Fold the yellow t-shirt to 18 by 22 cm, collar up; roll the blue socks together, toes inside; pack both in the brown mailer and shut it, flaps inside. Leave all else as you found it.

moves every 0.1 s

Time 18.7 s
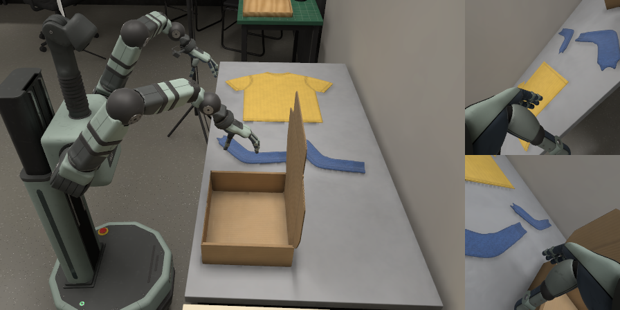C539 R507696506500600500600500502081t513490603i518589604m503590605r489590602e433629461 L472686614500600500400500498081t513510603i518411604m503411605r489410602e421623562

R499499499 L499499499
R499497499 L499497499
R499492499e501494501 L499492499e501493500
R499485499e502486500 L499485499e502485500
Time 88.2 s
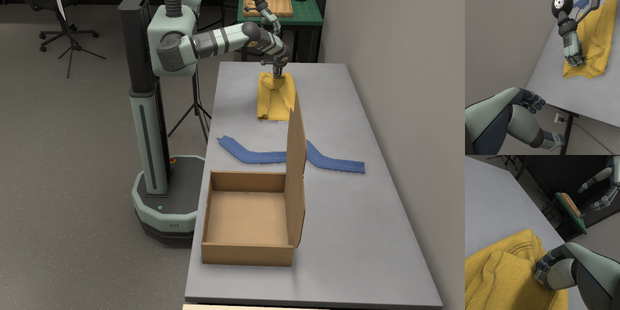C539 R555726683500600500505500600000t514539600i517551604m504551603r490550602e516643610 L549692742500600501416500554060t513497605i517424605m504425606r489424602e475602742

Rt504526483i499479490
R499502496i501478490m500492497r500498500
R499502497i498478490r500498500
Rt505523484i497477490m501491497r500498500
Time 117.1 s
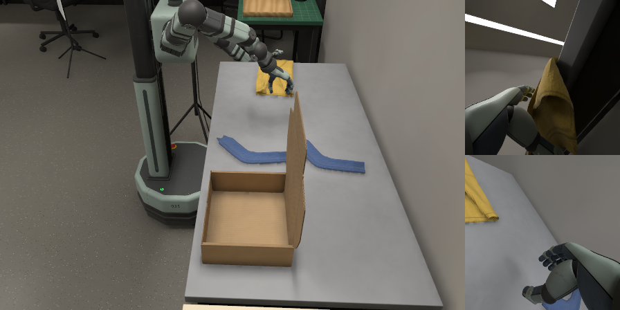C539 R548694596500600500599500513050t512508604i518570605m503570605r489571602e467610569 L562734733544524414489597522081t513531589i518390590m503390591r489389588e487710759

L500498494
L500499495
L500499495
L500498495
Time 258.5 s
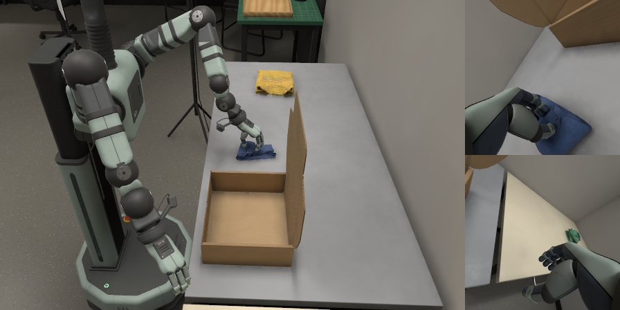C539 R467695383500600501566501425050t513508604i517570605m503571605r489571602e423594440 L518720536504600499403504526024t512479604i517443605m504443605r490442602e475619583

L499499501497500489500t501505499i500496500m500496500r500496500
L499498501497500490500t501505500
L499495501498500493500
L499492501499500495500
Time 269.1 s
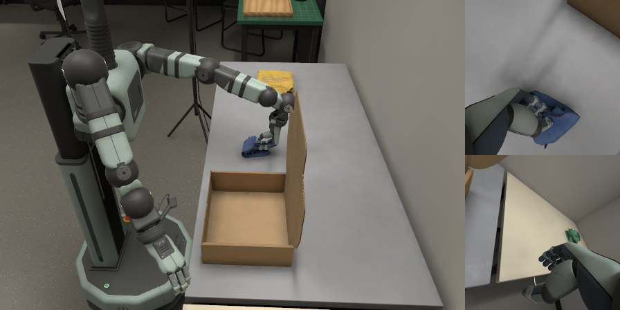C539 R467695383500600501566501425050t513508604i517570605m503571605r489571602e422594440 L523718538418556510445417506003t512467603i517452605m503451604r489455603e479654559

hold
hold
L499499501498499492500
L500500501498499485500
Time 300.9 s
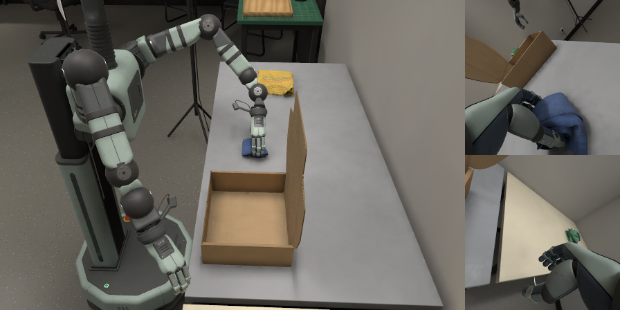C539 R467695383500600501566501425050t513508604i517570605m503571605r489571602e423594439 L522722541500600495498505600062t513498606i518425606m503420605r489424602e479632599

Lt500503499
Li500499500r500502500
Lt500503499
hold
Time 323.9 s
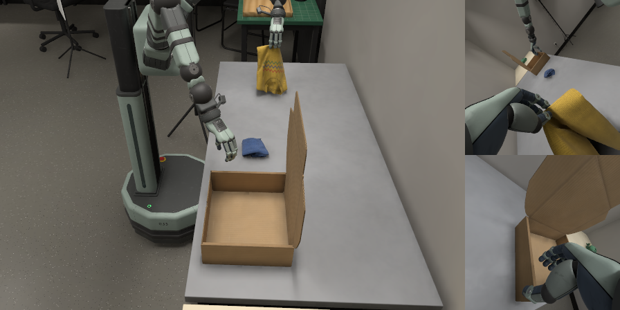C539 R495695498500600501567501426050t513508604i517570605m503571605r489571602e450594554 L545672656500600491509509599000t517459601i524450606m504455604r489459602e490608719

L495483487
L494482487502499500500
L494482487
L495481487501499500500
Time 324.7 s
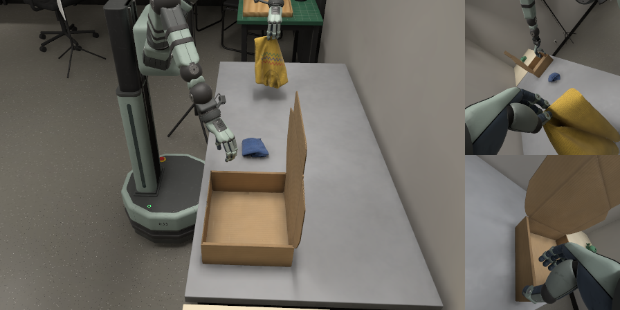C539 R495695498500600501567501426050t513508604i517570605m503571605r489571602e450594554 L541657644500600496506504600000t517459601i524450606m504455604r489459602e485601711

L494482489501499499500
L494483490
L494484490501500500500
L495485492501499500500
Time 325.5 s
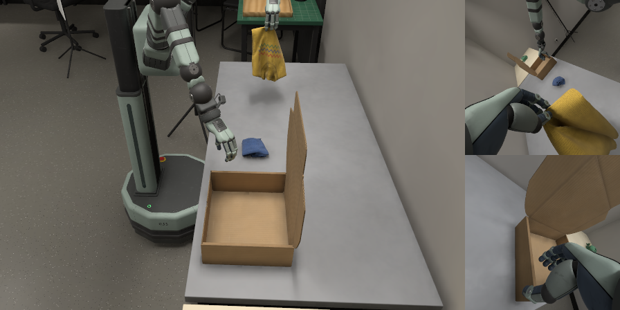C539 R495695498500600501567501426050t513508604i517570605m503571605r489571602e450594554 L537645636500600499504501600000t517459601i524450606m504455604r489459602e482597706

L497494498
hold
L499499501
hold
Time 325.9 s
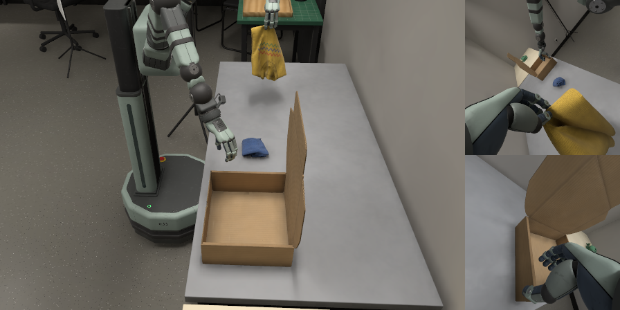C539 R495695498500600501567501426050t513508604i517570605m503571605r489571602e450594554 L537643635500600500504500600000t517459601i524450606m504455604r489459602e482597705

hold
hold
hold
hold
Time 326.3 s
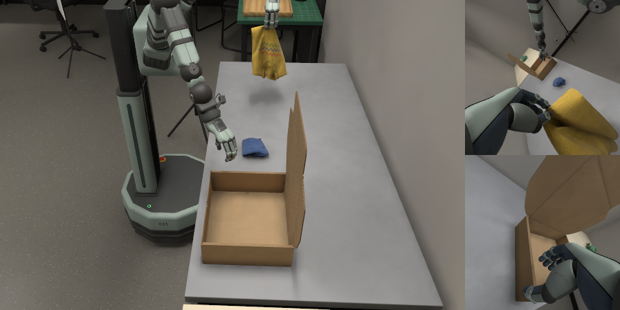C539 R495695498500600501567501426050t513508604i517570605m503571605r489571602e450594554 L537643635500600500504500600000t517459601i524450606m504455604r489459602e482597705

hold
hold
hold
hold
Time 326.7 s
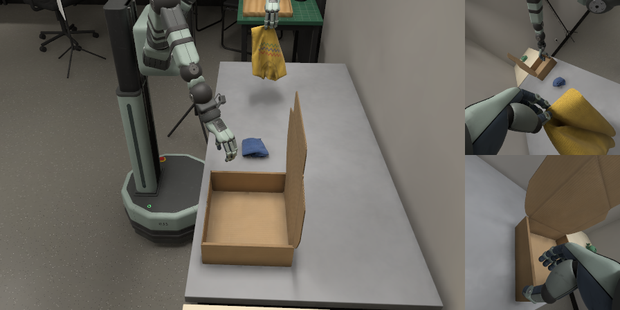C539 R495695498500600501567501426050t513508604i517570605m503571605r489571602e450594554 L537643635500600500504500600000t517459601i524450606m504455604r489459602e482597705

hold
hold
hold
hold
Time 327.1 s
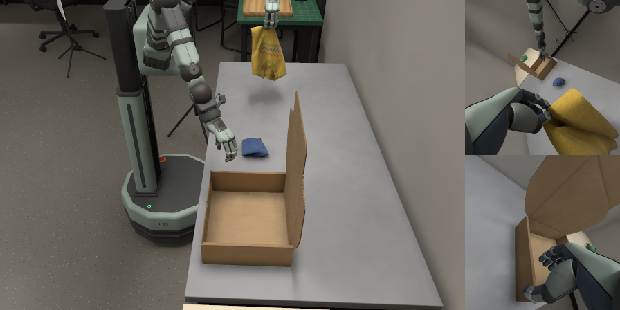C539 R495695498500600501567501426050t513508604i517570605m503571605r489571602e450594554 L537643635500600500504500600000t517459601i524450606m504455604r489459602e482597705

R499497501 L499498501
R499491501e501493499 L498492501e502494501
R499483501e502485499 L498483501e502485501
R499479501e502480499 L498478502e501480500
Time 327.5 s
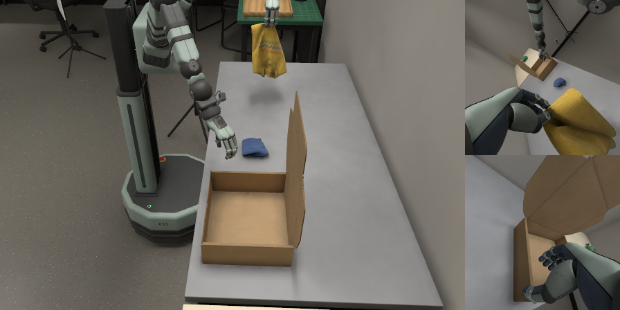C539 R495691498500600501567501426050t513508604i517570605m503571605r489571602e450590554 L537639635500600500504500600000t517459601i524450606m504455604r489459602e482594706

R498480501e502481499 L499480502e502480499
R499484501e502485498 L499484501e502485499
R499492501
hold
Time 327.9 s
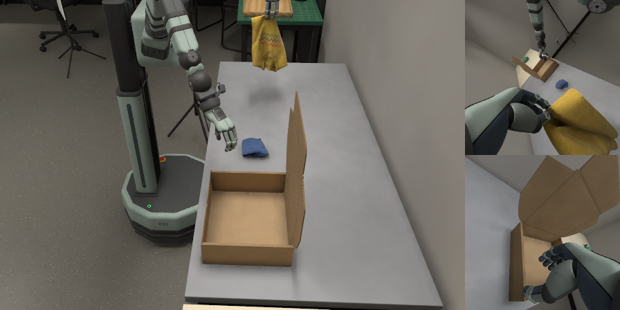C539 R495685498500600500567500426050t513508604i517570605m503571605r489571602e450584554 L537633635500600500504500600000t517459601i524450606m504455604r489459602e482587706

hold
hold
hold
hold
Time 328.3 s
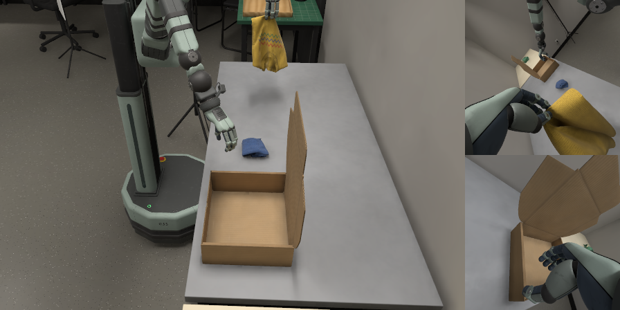C539 R495685498500600501567501426050t513508604i517570605m503571605r489571602e450584554 L537633635500600500504500600000t517459601i524450606m504455604r489459602e482588706

hold
hold
B499497500
B497490500
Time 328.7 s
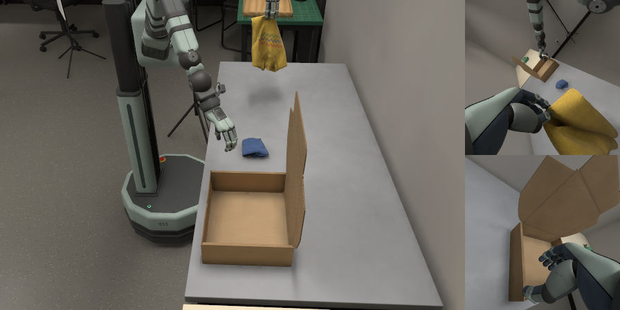C539 R495684498500600500567500426050t513508604i517570605m503571605r489571602e449584554 L537633635500600499504501600000t517459601i524450606m504455604r489459602e482588705

B493480500
B490470499
B487461499
B485454499
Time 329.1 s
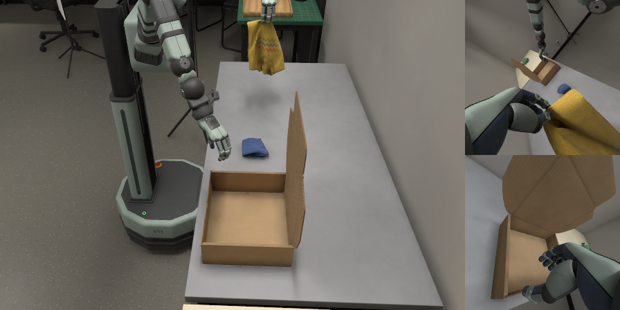C539 R489684484500600500567500425050t513508604i517570605m503571605r489571602e445584542 L531633621500600499504501600000t517459601i524450606m504455604r489459602e478587693

B483449499
B481445499
B480443499
B480443499
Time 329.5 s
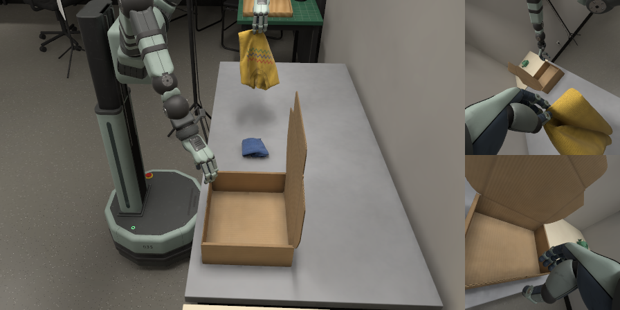C539 R480685459500600501566501425050t513508604i517570605m503571605r489571602e436584518 L522633596500600500505500600000t517459601i524450606m504455604r489459602e469588670

B481444498
B482446499
B484451499
B486457499
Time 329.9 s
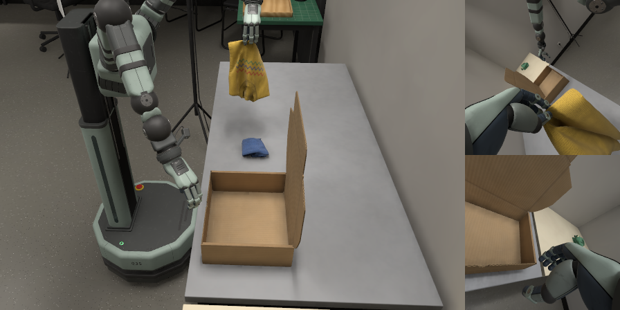C539 R470685436500600501566501425050t513508604i517570605m503571605r489571602e427584495 L513633572500600500505500600000t517459601i524450606m504455604r489459602e461588646

B488465499
B491474500
L499499504 B494483500
B497492500
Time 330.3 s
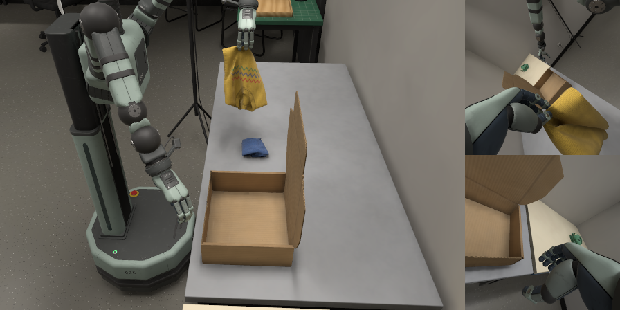C539 R466685426500600501566501425050t513508604i517570605m503571605r489571602e422584483 L509633562500600500505500600000t517459601i524450606m504455604r489459602e456588634

B499496500
B501492500
B501484500
B501477499
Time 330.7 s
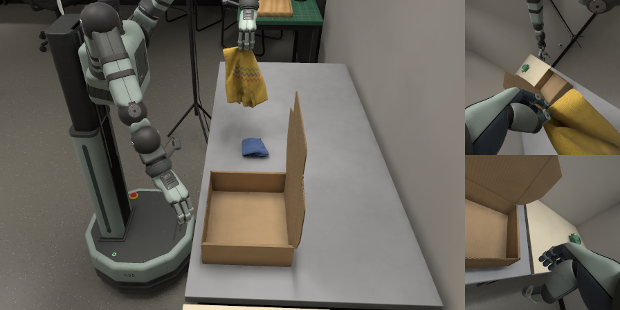C539 R467684423500600500566500425050t513508604i517570605m503571605r489571602e422584479 L510633559500600499505501600000t517459601i524450606m504455604r489459602e456588630

B500471499
B500464499
B500459500
B501454500
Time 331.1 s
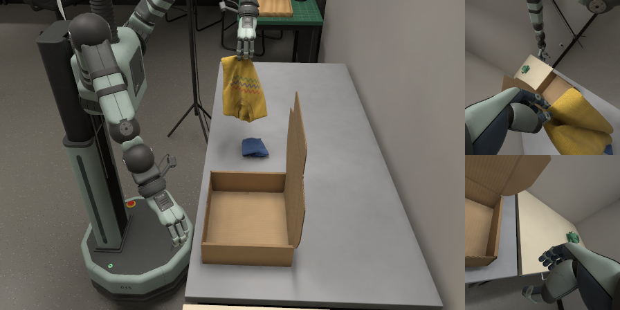C539 R465685405500600500566500425050t513508604i517570605m503571605r489571602e421584464 L508633542500600500505500600000t517459601i524450606m504455604r489459602e455588615

B501450499
B501446499
B501443499
B501441499
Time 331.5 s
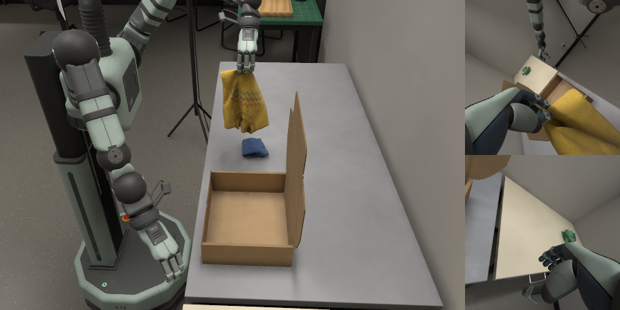C539 R465685384500600500566501425050t513508604i517570605m503571605r489571602e420584440 L508633521500600500506500600000t517459601i524450606m504455604r489459602e455588592

B501439499
B501438499
B501438499
B501440499
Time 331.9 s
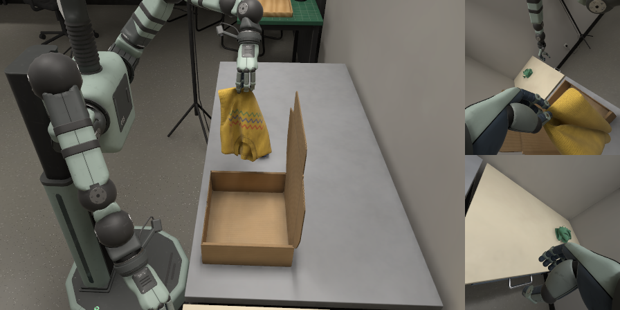C539 R463685353500600501565501424050t513508604i517570605m503571605r489571602e419584413 L507633489500600500506500600000t517459601i524450606m504455604r489459602e454588564

B501441499
B501442500
B501445500
B501450499
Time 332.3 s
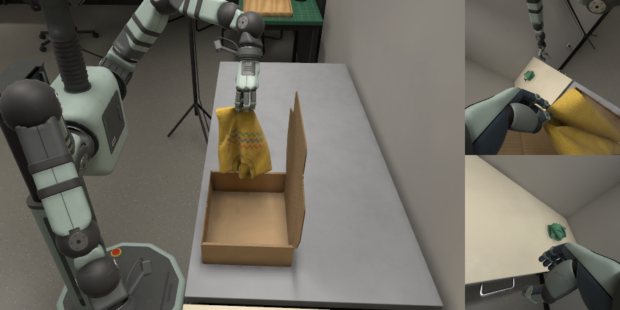C539 R462685328500600501565501424050t513508604i517570605m503571605r489571602e418584388 L506633465500600500506500600000t517459601i524450606m504455604r489459602e453588539

B500454499
B500459499
B501464500
B501470500
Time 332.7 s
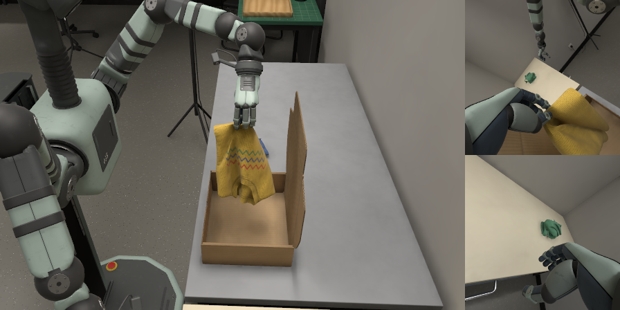C539 R461685313500600501565501424050t513508604i517570605m503571605r489571602e417584370 L505633449500600500506500600000t517459601i524450606m504455604r489459602e453588521

B501476500
B500483499
B500490499
hold
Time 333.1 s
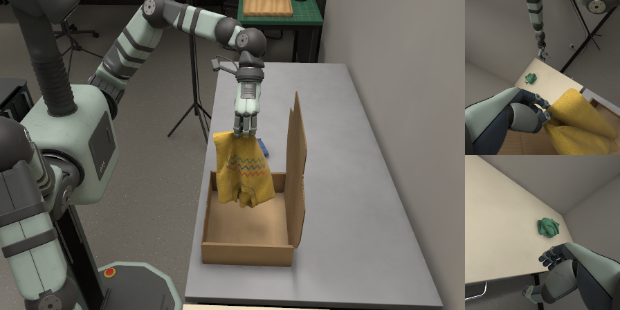C539 R460685304500600501565501424050t513508604i517570605m503571605r489571602e416584362 L505633440500600500507500600000t517459601i524450606m504455604r489459602e452588513

hold
hold
hold
hold
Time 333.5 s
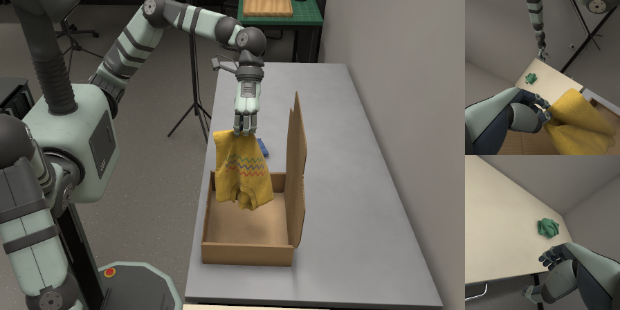C539 R460684305500600500565500424050t513508604i517570605m503571605r489571602e416584362 L505633441500600499506501600000t517459601i524450606m504455604r489459602e453588513

hold
hold
hold
hold
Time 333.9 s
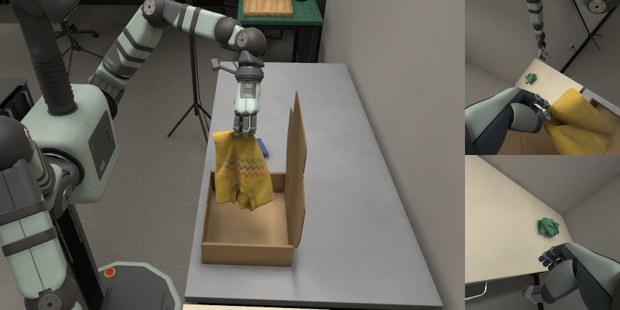C539 R460685305500600501565501424050t513508604i517570605m503571605r489571602e416584362 L505633441500600500507500600000t517459601i524450606m504455604r489459602e453588512

hold
hold
hold
hold
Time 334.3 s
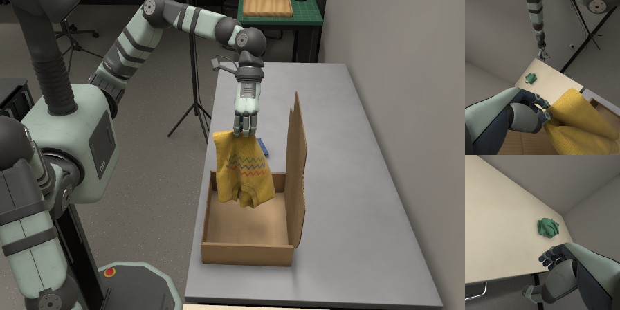C539 R460685305500600501565501424050t513508604i517570605m503571605r489571602e416584362 L505633441500600500507500600000t517459601i524450606m504455604r489459602e453588512

hold
hold
hold
hold
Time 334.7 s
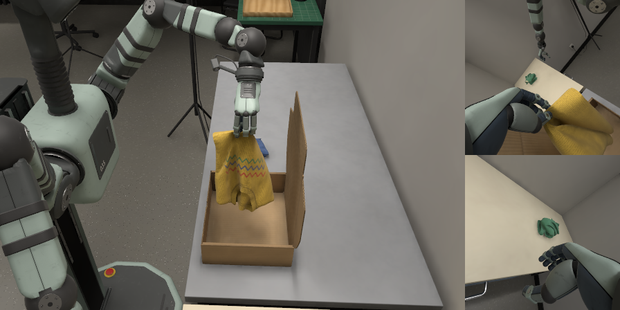C539 R460685305500600501565501424050t513508604i517570605m503571605r489571602e416584362 L505633441500600500507500600000t517459601i524450606m504455604r489459602e453588512

hold
hold
hold
hold
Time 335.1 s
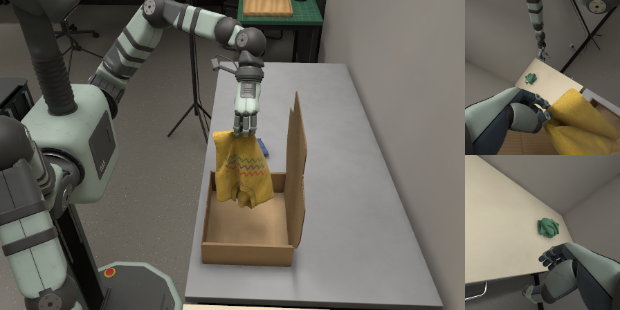C539 R460685305500600501565501424050t513508604i517570605m503571605r489571602e416584362 L505633441500600500507500600000t517459601i524450606m504455604r489459602e453588512

hold
hold
hold
hold
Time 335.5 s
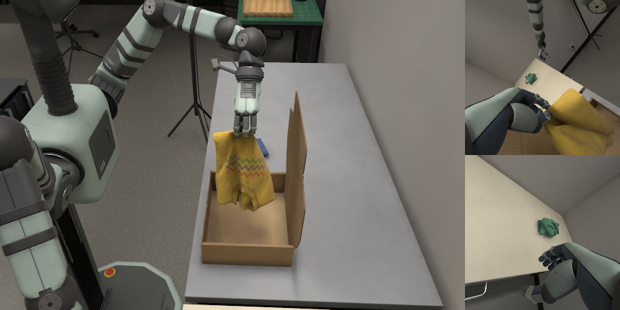C539 R460685305500600501565501424050t513508604i517570605m503571605r489571602e416584362 L505633441500600500507500600000t517459601i524450606m504455604r489459602e453588512

hold
hold
hold
hold
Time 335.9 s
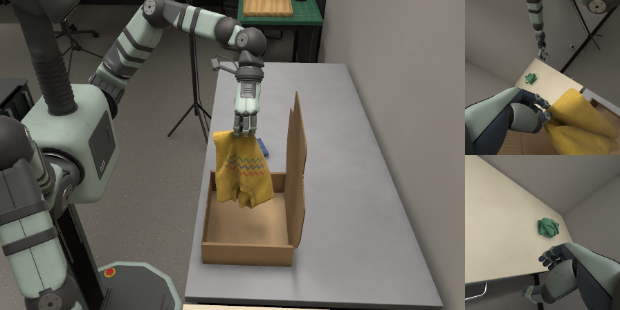C539 R460685305500600501565501424050t513508604i517570605m503571605r489571602e416584362 L505633441500600500507500600000t517459601i524450606m504455604r489459602e453588512

hold
hold
hold
hold
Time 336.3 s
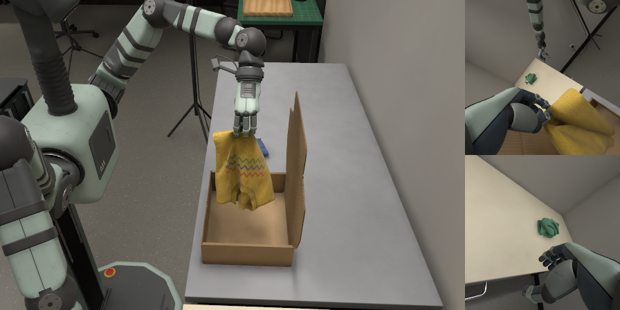C539 R460685305500600501565501424050t513508604i517570605m503571605r489571602e416584362 L505633441500600500507500600000t517459601i524450606m504455604r489459602e453588512

hold
hold
hold
hold
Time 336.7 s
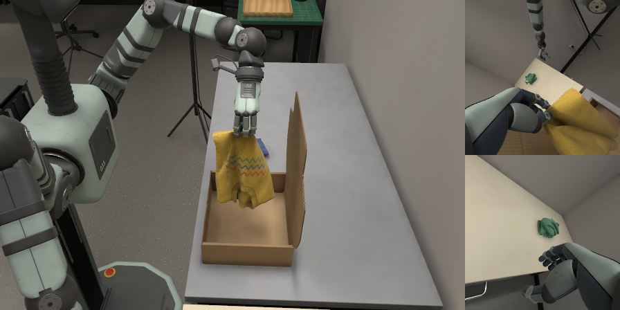C539 R460685305500600501565501424050t513508604i517570605m503571605r489571602e416584362 L505633441500600500507500600000t517459601i524450606m504455604r489459602e453588512

hold
hold
hold
hold
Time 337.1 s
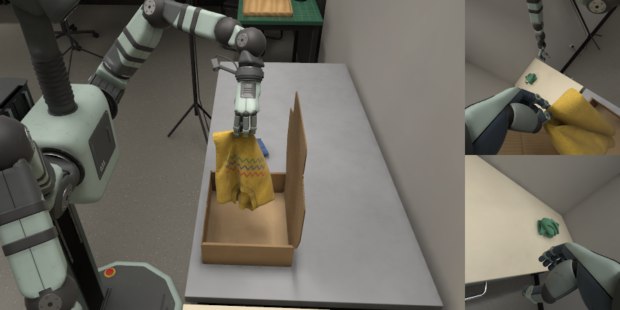C539 R460685305500600501565501424050t513508604i517570605m503571605r489571602e416584362 L505633441500600500507500600000t517459601i524450606m504455604r489459602e453588512

hold
hold
hold
hold
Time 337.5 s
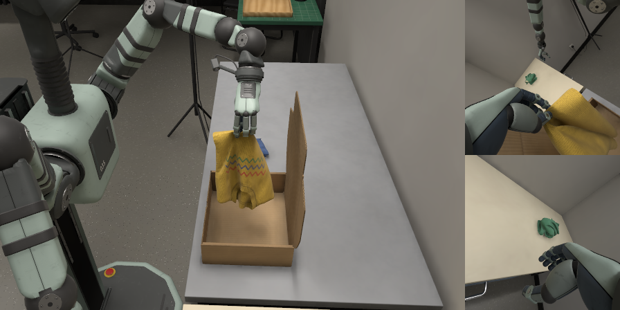C539 R460685305500600501565501424050t513508604i517570605m503571605r489571602e416584362 L505633441500600500507500600000t517459601i524450606m504455604r489459602e453588512

hold
hold
hold
hold
R503495508500495499500t500499500i500502500m500501500r500501500e505498506
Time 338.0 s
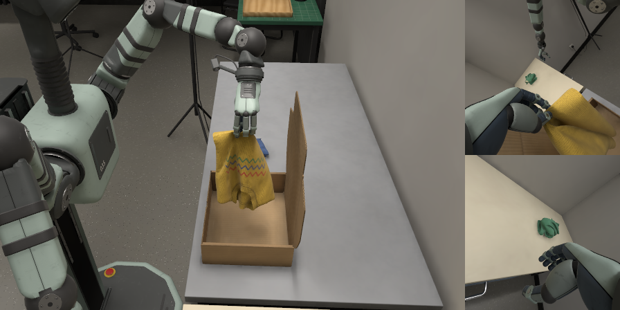C539 R460685305500600501565501424050t513508604i517570605m503571605r489571602e416584362 L505633441500600500507500600000t517459601i524450606m504455604r489459602e453588512

R507491515499491499500t500495500i500505500m500505500r500505500e509495512
R509489518499489499500i500505500e511495514
R509489519500488499500e510496514
R509489519500488499500e510496513
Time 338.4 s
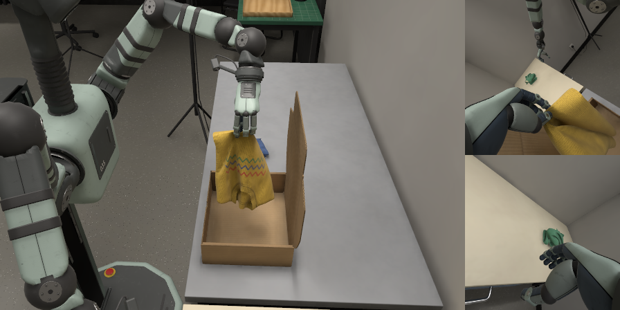C539 R464681311501600500575499434058t513504604i517575605m503575605r489575602e420582368 L505633441500600500507500600000t517459601i524450606m504455604r489459602e453588512

R510488519499487498500e510496513
R510488519499487498500e510497513
R509489520500487499500e510499513
R510488521500486499500e510499513
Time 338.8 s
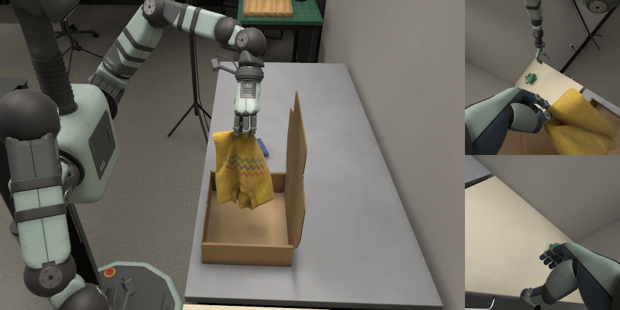C539 R469676319503600499587497451059t513504604i517575605m503575605r489576602e424580374 L505633441500600500507500600000t517459601i524450606m504455604r489459602e453588512

R511487522499486498500e510499513
R511487522499485498500e510500512
R510488522500485499500e510501511
R510488522500485499500e511501511
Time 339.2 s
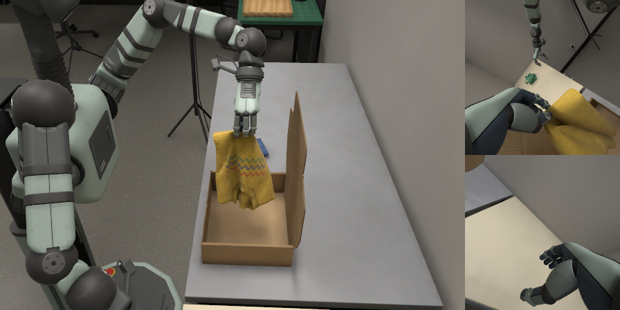C539 R474671329505600499596495472059t513504604i517575605m503575605r489576602e428580380 L505633441500600500507500600000t517459601i524450606m504455604r489459602e453588512

R511487523499485498500e510501511
R511487523499484498500e505500508
R510487523500484498500
R510487523500484497500 L498499501500502500500
